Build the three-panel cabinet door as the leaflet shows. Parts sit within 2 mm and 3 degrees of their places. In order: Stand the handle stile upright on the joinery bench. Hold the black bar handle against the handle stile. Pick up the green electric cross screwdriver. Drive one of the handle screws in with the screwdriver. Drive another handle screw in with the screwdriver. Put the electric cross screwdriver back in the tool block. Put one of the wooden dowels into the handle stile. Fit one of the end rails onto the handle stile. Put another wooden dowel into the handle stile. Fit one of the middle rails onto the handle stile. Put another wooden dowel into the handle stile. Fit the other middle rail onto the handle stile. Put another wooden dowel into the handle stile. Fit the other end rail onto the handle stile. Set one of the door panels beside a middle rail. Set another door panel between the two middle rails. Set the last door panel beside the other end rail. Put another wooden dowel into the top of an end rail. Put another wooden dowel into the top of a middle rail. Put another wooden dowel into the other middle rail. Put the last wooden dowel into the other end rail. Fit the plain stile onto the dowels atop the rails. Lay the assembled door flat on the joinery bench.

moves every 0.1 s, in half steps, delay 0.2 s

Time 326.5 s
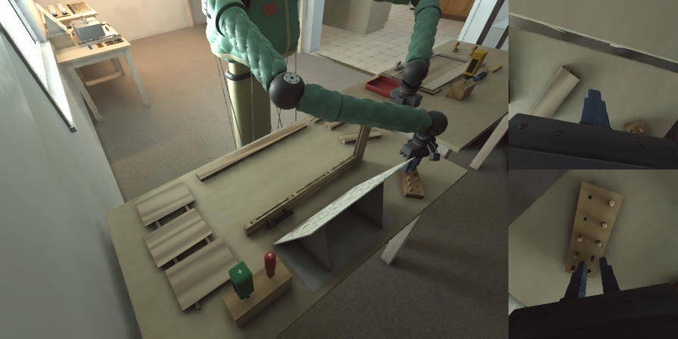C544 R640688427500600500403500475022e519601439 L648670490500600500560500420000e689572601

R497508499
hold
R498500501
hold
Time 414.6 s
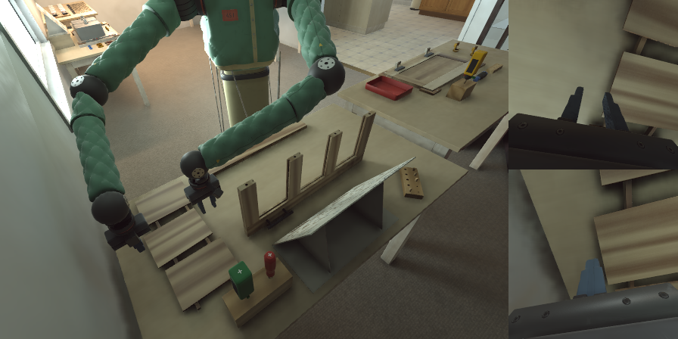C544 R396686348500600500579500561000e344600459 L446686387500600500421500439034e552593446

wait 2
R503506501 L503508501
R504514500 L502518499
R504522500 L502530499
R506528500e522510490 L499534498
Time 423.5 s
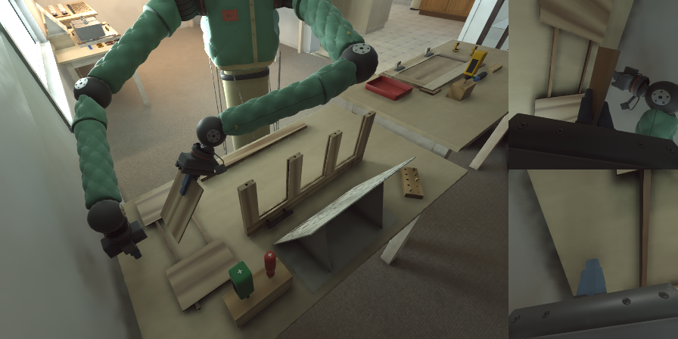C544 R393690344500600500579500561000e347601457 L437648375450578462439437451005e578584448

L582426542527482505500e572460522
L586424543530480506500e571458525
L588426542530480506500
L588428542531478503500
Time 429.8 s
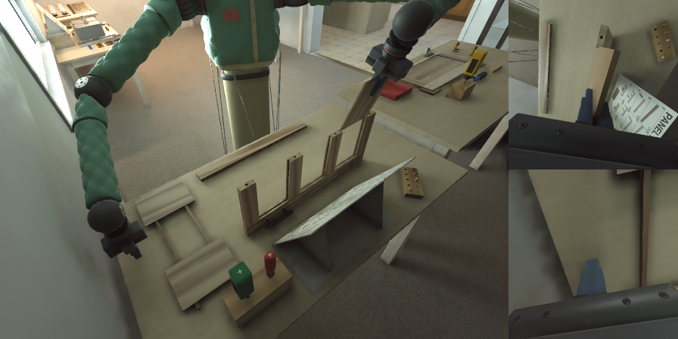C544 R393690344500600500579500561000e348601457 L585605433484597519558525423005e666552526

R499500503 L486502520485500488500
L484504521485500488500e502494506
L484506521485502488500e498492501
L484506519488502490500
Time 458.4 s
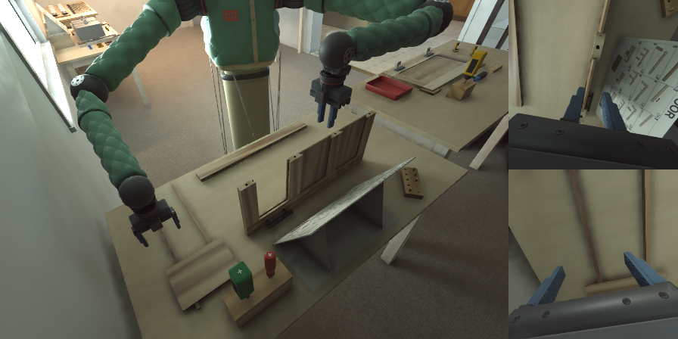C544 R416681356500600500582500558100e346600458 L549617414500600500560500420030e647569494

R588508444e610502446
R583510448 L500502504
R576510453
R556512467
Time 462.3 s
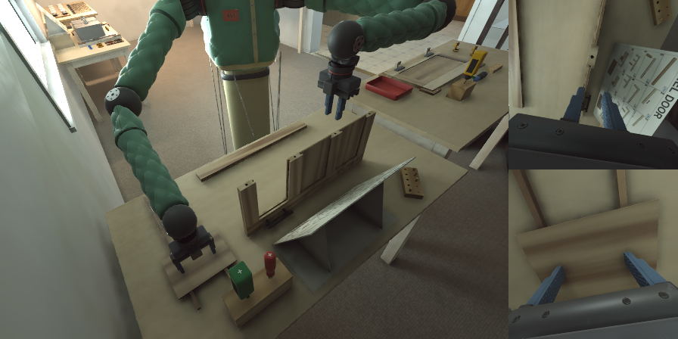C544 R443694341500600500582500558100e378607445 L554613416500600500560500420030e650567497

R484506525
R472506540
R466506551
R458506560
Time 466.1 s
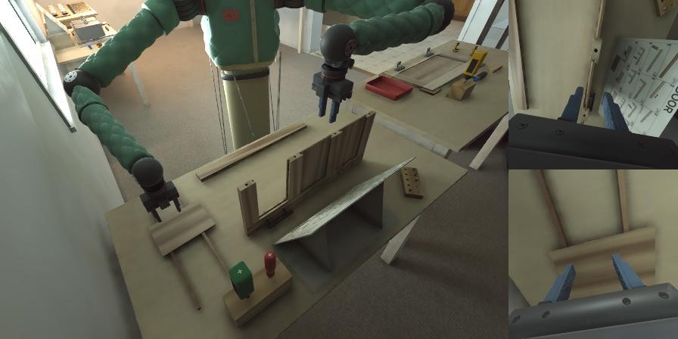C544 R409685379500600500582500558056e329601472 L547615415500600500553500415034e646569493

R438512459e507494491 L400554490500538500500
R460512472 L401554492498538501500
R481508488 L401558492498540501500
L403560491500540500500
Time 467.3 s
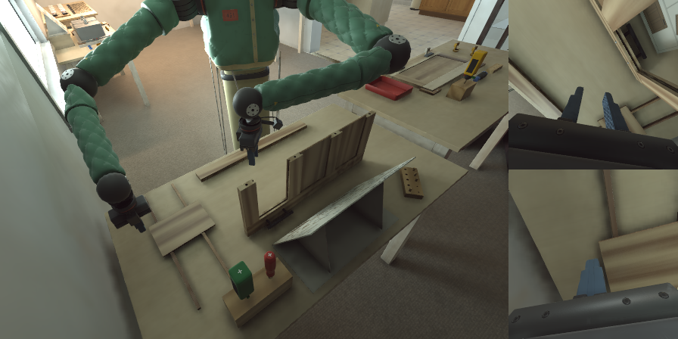C544 R391686366500600500582500558000e329598471 L488650408501600501474501403034e602586459

L414568491498538501500e410526471
L414568491498538501500
L414570493500538500500
L414570493501538502500
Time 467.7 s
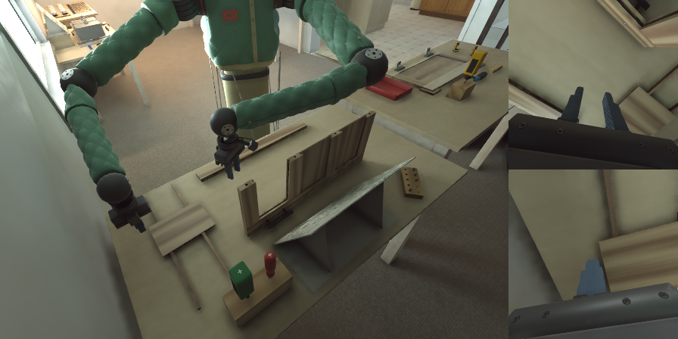C544 R391686366500600500582500558000e329598471 L469664406501600500449500414034e584592453

L421568493499536503500
L427562493498534501500
L447548496498526501500
L465532498498516501500
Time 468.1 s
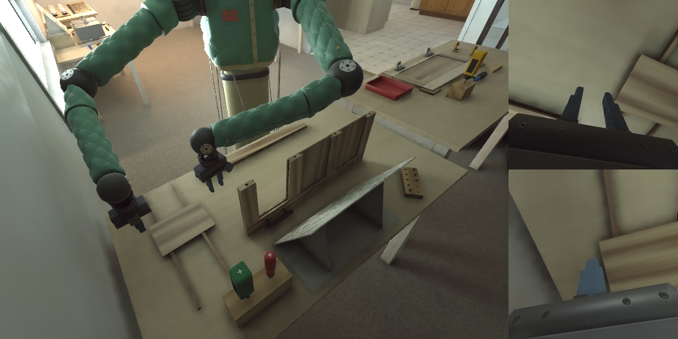C544 R391686366500600500582500558000e329598471 L451678404500600501427501431034e566599450

L485516499498508501500
hold
hold
hold
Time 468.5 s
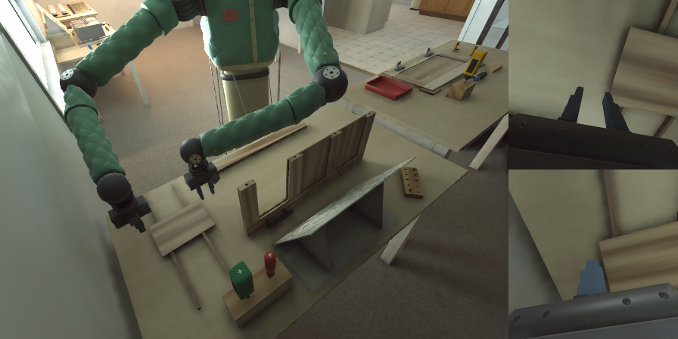C544 R391686366500600500582500558000e329598471 L443686403500600500419500442034e556602449

hold
hold
R503498503 L505500502
hold
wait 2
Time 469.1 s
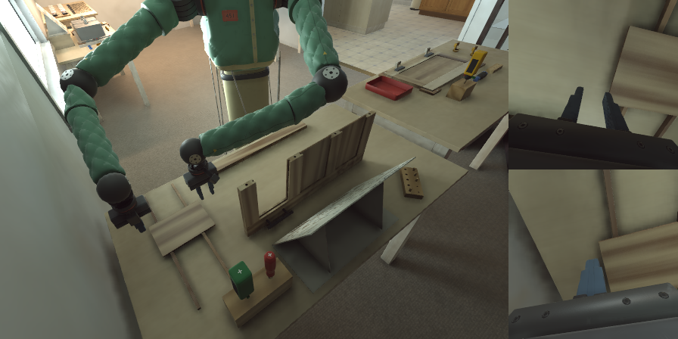C544 R391686366500600500582500558000e329598471 L443686403500600500418500442034e556602449

R508496493 L506496493
R515494482 L513494484500498500500e499490496
R525494469498498501500 L523496475
R530498465498496501500 L526500471500496500500
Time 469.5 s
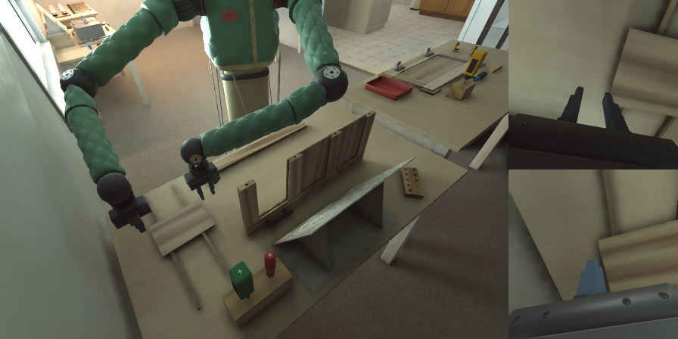C544 R392685365500600500582500558000e329598471 L444685402500600500419500442034e557602449

R529502468 L523502475
R521504475500498500500 L518504480
R511504490 L511504490
hold
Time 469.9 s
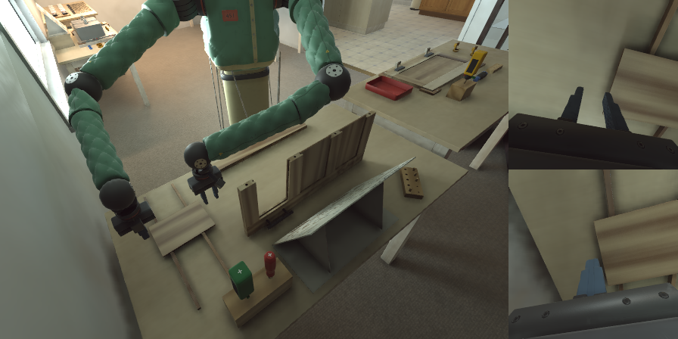C544 R397685358500600500581500559000e336600465 L448685396500600500420500440034e558600449

hold
hold
R503506501 L501508502
R503514501 L498518501
R503524501 L498530501501498502500
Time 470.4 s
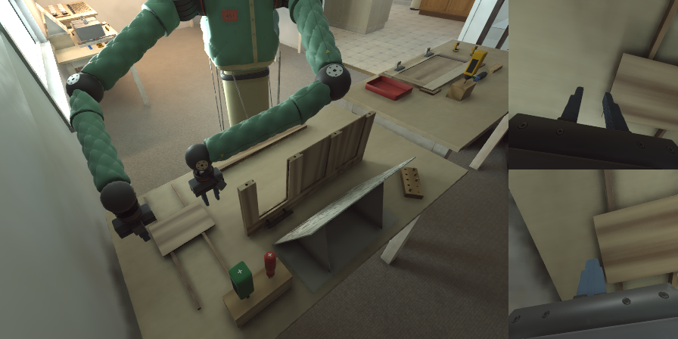C544 R398686357500600500580500560000e338600464 L449686395501600500420500440034e559600449

R503530501 L498534501
R503530501 L498532501
R503526503 L496522500
R504518505 L494512496
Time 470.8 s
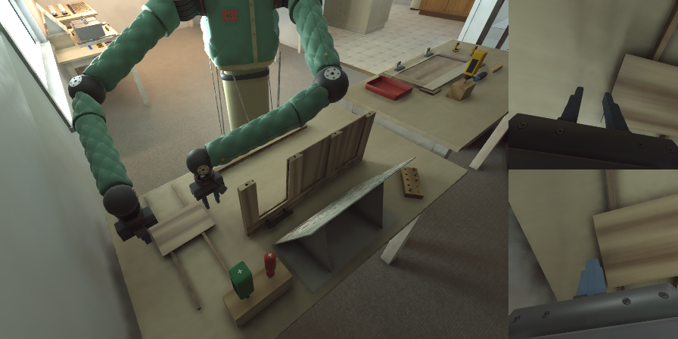C544 R398690357500600500580500560000e339602464 L448691395500600500420500440034e557603450

R507510506 L492506495
R506504504 L492502496
R506502504 L495500498
L497500499
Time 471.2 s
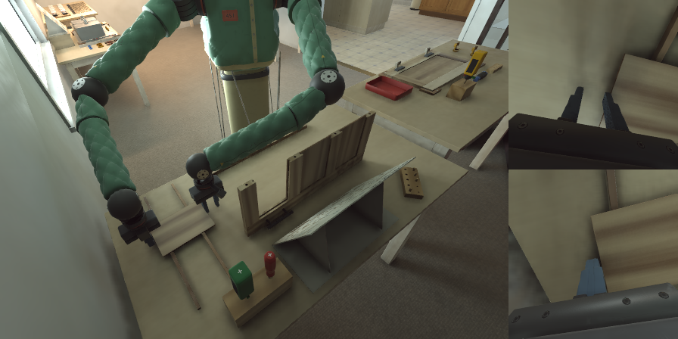C544 R399694358500600500580500560000e340604464 L447694394500600500420500440034e554605450

hold
hold
L500492500496500506500
L500482500491500510500
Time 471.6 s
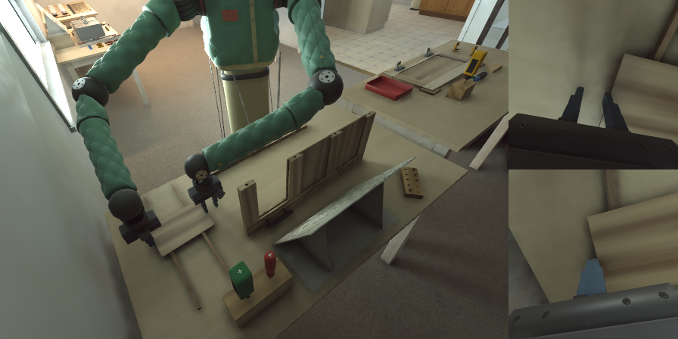C544 R399695358500600500580501560000e340604464 L446694393500600501420501440033e553605450

L499468498485500518500e541492502
Re508496493 L495454498481500524500
L493448494480500527500
L489446493479500529500
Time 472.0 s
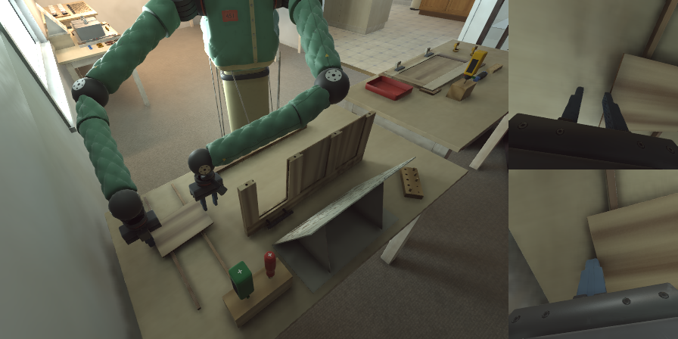C544 R399695358500600500580500560000e340604464 L446690393492599494421490440033e559604450

L484448491477500530500
R503500503 L481448488478500532500
R503504503 L477454485478500532500
R503508503 L476462481477500530500
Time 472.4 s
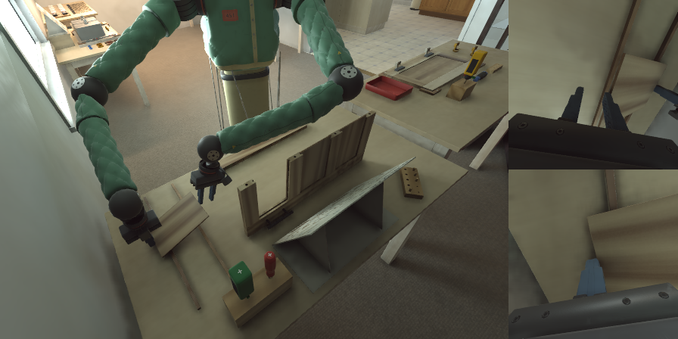C544 R399695358500600500580500560000e340603464 L443679391473594479425466443033e570604453

R503510503 L473466480479500529500
R503510503 L469468479479500529500
R505506502 L465468475477500530500
R505504502 L462470473479500529500
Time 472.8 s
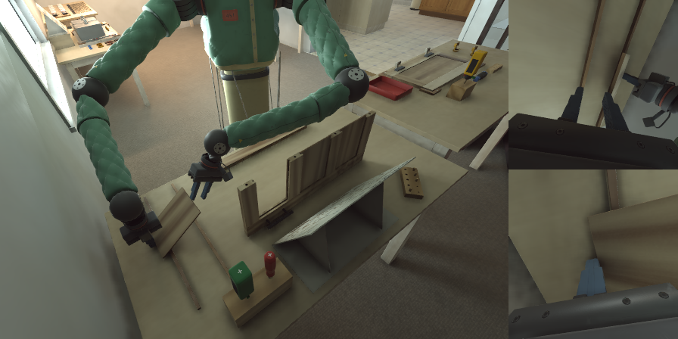C544 R399697358500600500580500560000e341604464 L438671387454582466435443450034e577607456

L462468471478500527500
L463470475480500527500
L468476478482500521500
L477484483485500518500
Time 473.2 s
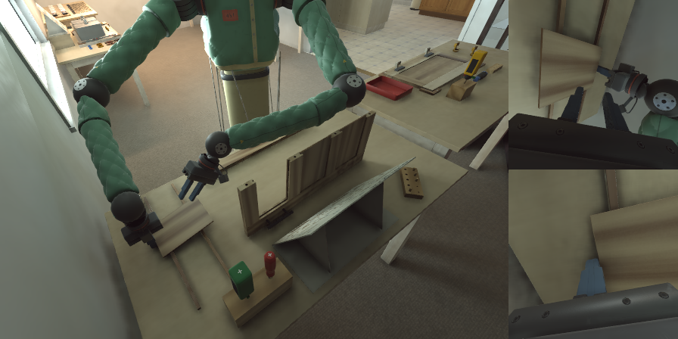C544 R399698358500600500580500560000e341605464 L430664381440566455447425460034e577614460

L488486492485500518500
L500490500485500523500
L504490505481500524500
L504490505483500523500
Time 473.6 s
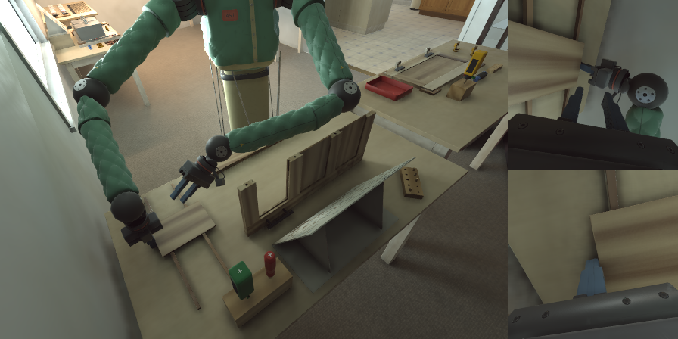C544 R399698358500600500580500560000e341605463 L426661378432552449459415469034e575621463

L502494506488500515500
L503498501
L497504499501498497500
L495510498507498491500
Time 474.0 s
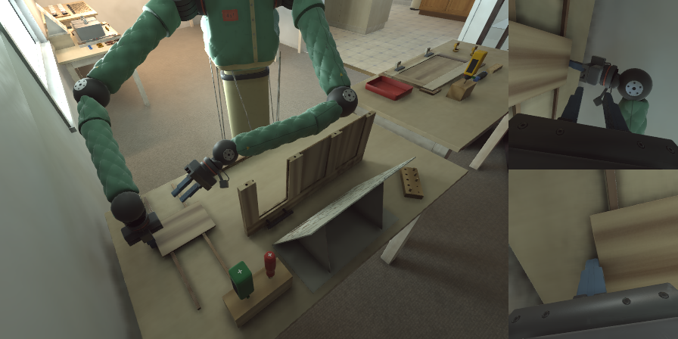C544 R399698358500600500580500560000e341605463 L426659378426538445470407477034e576632471

L492514496510500486500
L492516495512500485500
hold
L500504500
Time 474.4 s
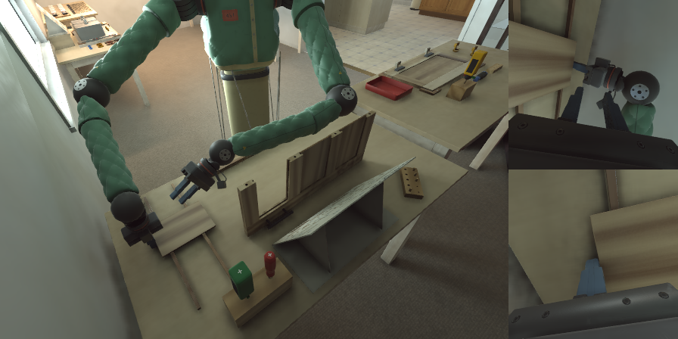C544 R399698358500600500580500560000e341605463 L425661377429545446464411473034e575629468

hold
hold
R498498501 L500502511504500494500
R496496500 L498506518508500488500
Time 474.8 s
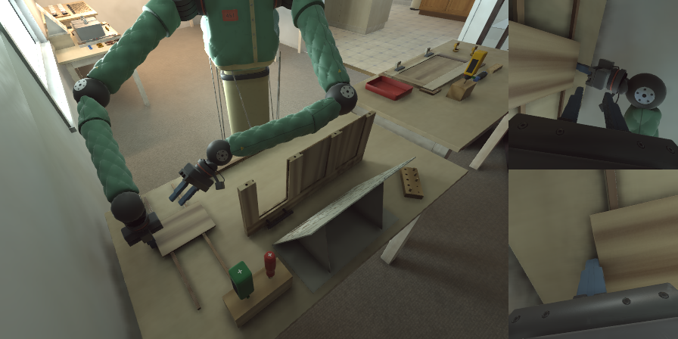C544 R399698358500600500580500560000e341605463 L424662377430548447462412471034e573626465

R496488500 L497508531513502483500
R498482501500502500500 L498516541516502475500
R498476501 L504522545521500471500
R499474503500504500500 L512528545522500468500
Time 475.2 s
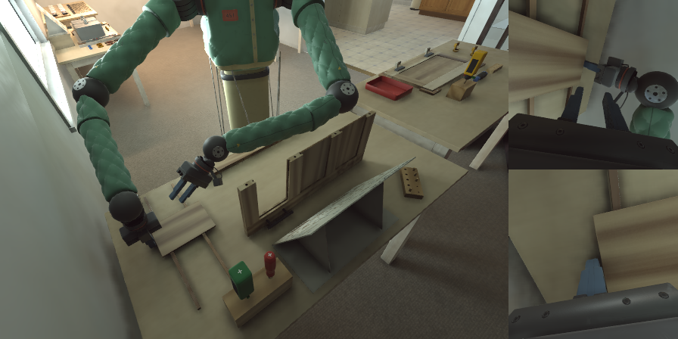C544 R399696357500600500580500560000e341604464 L423664381435558451454418465034e573622463

R499478503 L524536536524502468500
R501484502 L533538526524502468500
L542538516524500468500
L547538512524500468500
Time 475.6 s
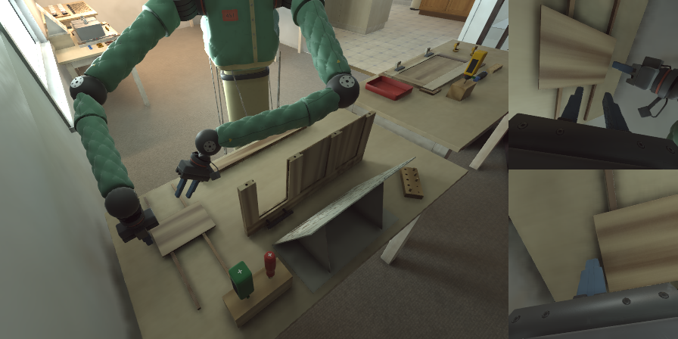C544 R398692357500600500582500558000e340603464 L426670389450578462437437454034e570613457

L550534507524502468500
L551530507524502468500
L552528508524502466500e469468479
L551528511524502468500e468474482
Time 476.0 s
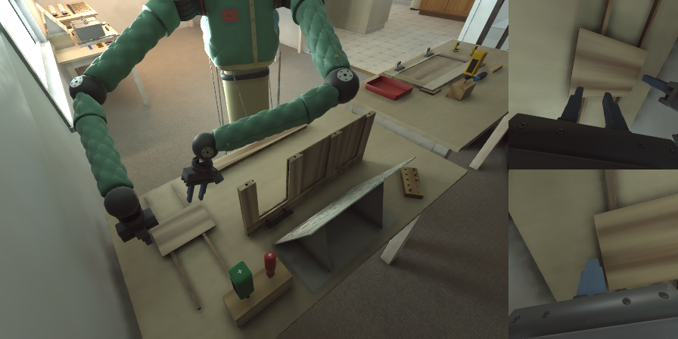C544 R398691357500600500582500558000e339602464 L436678390469592477425462446034e567606453

L549526512522500468500
L546526515521500471500
L533518513516500479500
L523512511510500486500
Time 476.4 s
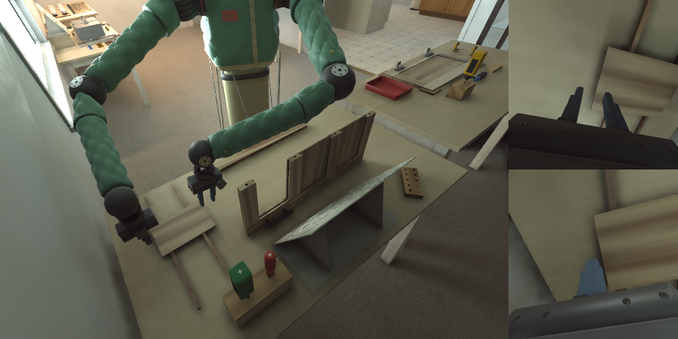C544 R398691357500600500582500558000e339602464 L446684392491599493419489442034e562601450

hold
L504500505501500497500
hold
L501500502
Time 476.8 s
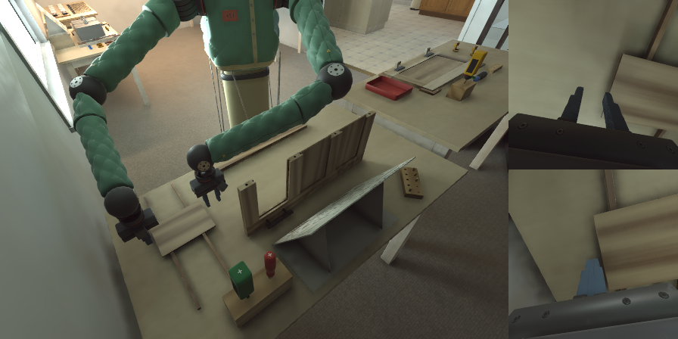C544 R398691357500600500582500558000e339602464 L450686394500600500419500442034e559600449

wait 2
R501502504 L501510502
R503506503 L501520502
R503512503 L498530501
R504514505 L497534499
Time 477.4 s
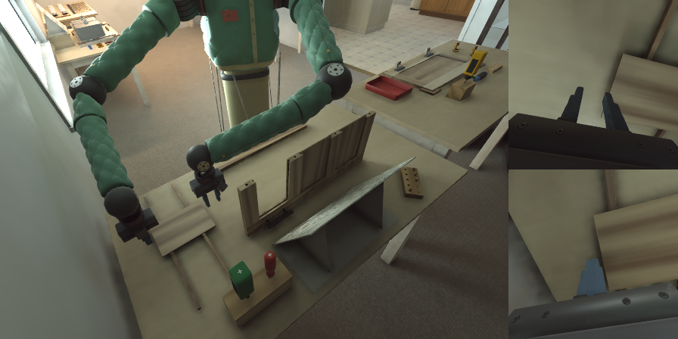C544 R398691357500600500582500558000e339602464 L450686394500600500419500442034e559600449

R504512505 L497532499500502500500
R506508504 L497524499
R506504504 L495514498
R504502505 L492508496
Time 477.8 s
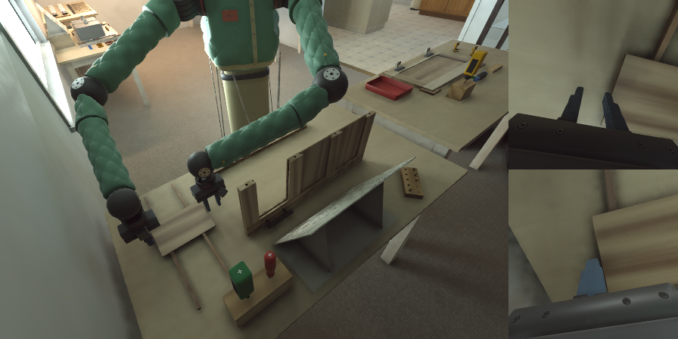C544 R399694358500600500582500558000e340604464 L449693393500600500418500442034e556603450

L492502496
L494500496
R503500503
hold
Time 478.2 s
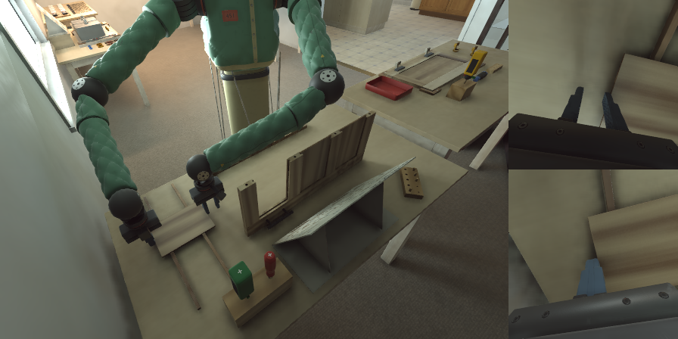C544 R399695358500600500582500558000e340604464 L447695392500600500418500442033e554604450

hold
L498492501496500506500
L498482501492500512500e522494501
L497466499487500517500
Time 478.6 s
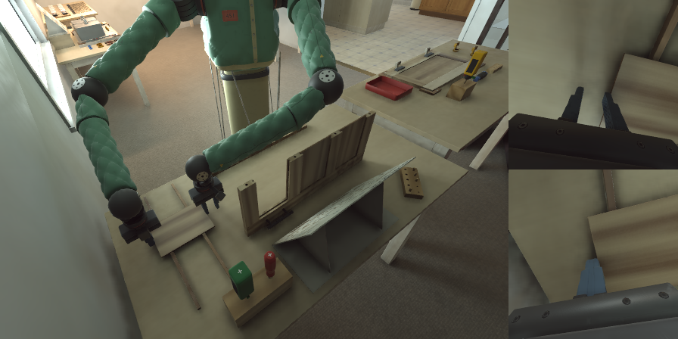C544 R399695358500600500582500558000e340604464 L447695392500600500418500442033e554604450

L495454498483500523500
L492448495481500528500
L488448492479500531500
R505502502 L483452489478500532500
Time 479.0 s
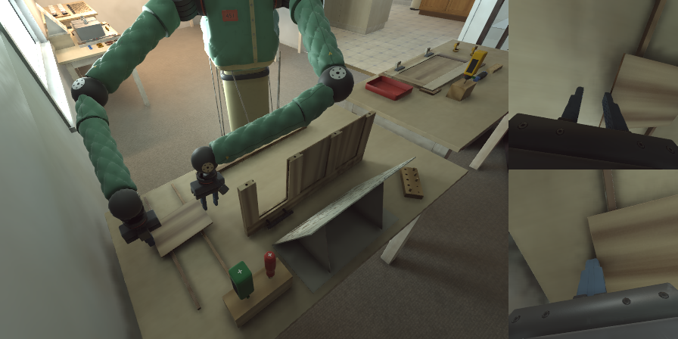C544 R399695358500600500582500558000e340604464 L446688392488599491419485443033e562603450

R505508502 L481458488478500532500
R506510504 L475460486478500532500
R506508504 L474462482479500531500
R505506502 L471464479479500531500
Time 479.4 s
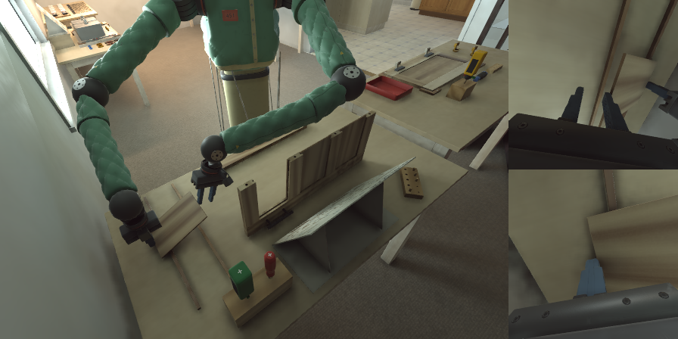C544 R399696358500600500582500558000e340605464 L443678389467592477425460447033e573604453

R505504502 L468464478479500531500
L461464476479500531500e500526513
L460466472479498529500
L459470470479498529500
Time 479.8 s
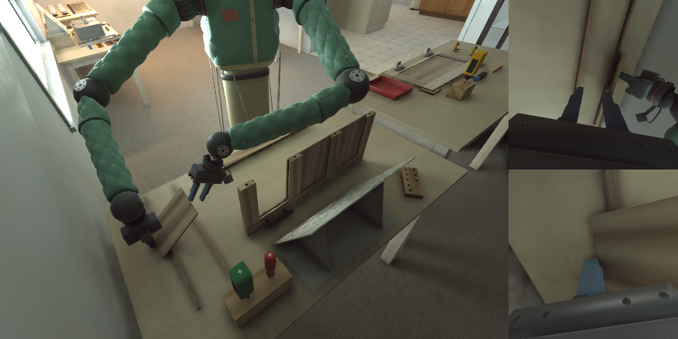C544 R398698358499600500582501558000e341605464 L437670385449579465436438455033e578609457

L460474472480500527500
L465484475484500521500
L471488479487500517500
L485494488487498517500
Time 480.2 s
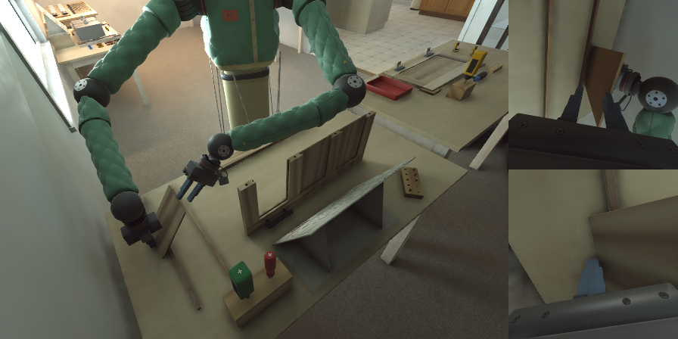C544 R399698358499600500582501558000e341605464 L429663380435561455450421465034e577615460

L495496498486498520500
L501494504485498523500
L503490503485500523500
L503494503488500515500
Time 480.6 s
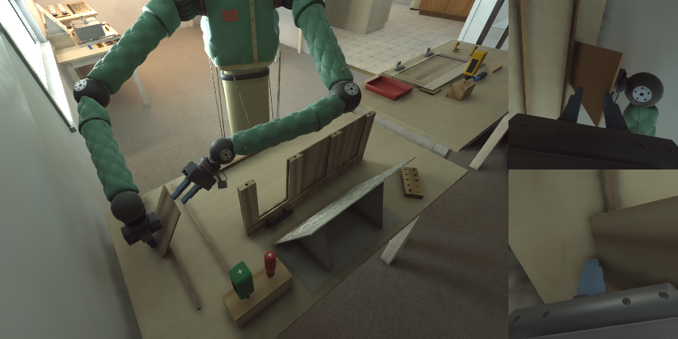C544 R399698358500600500582500558000e341605464 L426661377428547449462412472034e576623465

L503498501495500504500
L498504501500500496500
L495508498505500492500
R503500501 L492514496510500488500
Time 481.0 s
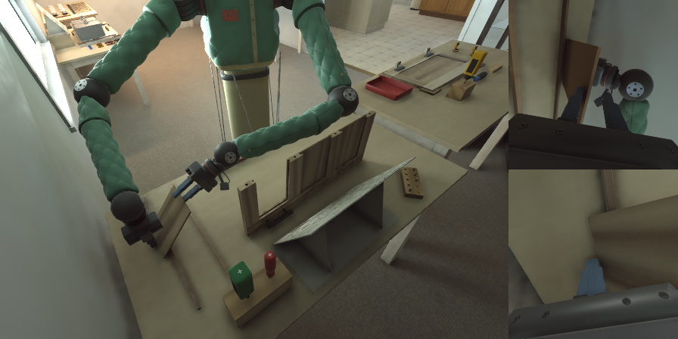C544 R399698358500600500582500558000e341605464 L426660377425538447469408478034e577631470

L492516495512500485500
L495510498507500489500
hold
hold
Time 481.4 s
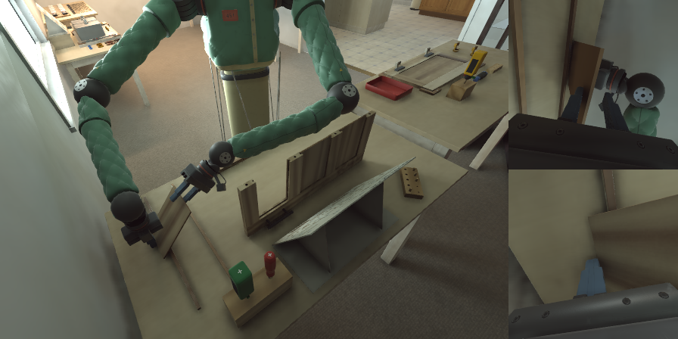C544 R399698358500600500582500558000e341606464 L425663376428548450461412472034e575625465

hold
L500502500503500497500
L497508497505500492500
L492514495510500486500
L489520493513500483500
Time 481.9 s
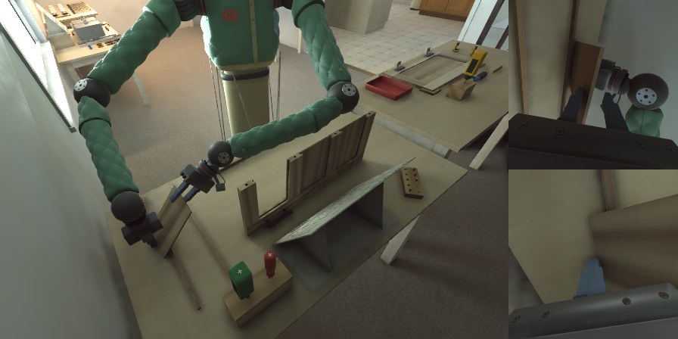C544 R399698358500600500582500558000e341606464 L425663376429550450459413471034e574623464

L484522491515500477500
L485524493516500475500
L486522492516500475500
L489520493518500479500
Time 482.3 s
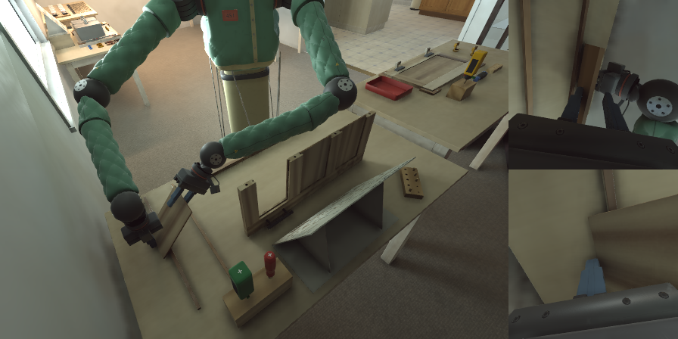C544 R399698358500600500582500558000e341606464 L422667374436562455449422464034e568615457

L492514495513500484500
L496512500508500488500
hold
hold
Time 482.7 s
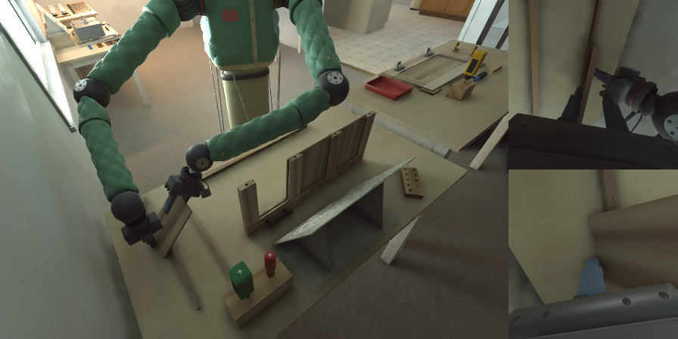C544 R399698358500600500582500558000e341605464 L419671372446576463438435456034e558607452

L503500501
hold
L501500502500500500466
hold
hold
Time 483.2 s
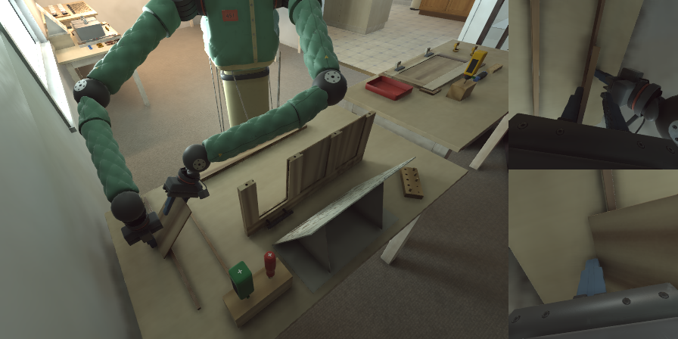C544 R399698358500600500582500558000e341605464 L419672372448578464437437455034e557606451

hold
hold
hold
hold
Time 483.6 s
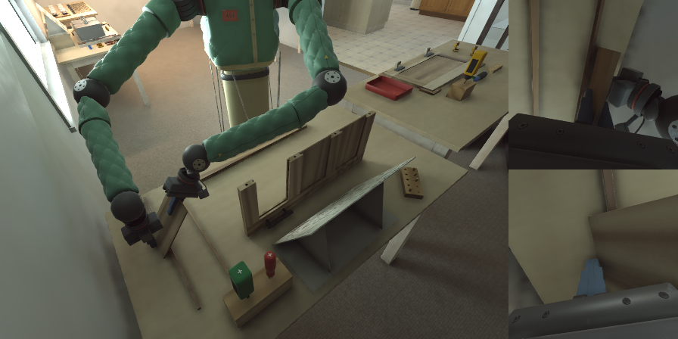C544 R399698358500600500582500558000e341605464 L419672372448578464437437455005e557606451

hold
R501498502 L503498503
R497492499 L507492506
R492484495 L512482510
R483468489 L525464514502496499500
R475452486e495476491 L536446517504490499500
R478438487e492470490 L542428516508480497500
